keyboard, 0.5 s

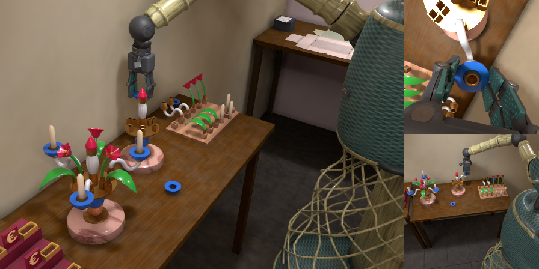R -163 690 1359, -1 100 -5, -94 1 34, 49. Base. Camera 885, 4 53 85, 100 -8 0

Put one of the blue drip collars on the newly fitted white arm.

> f1 z14
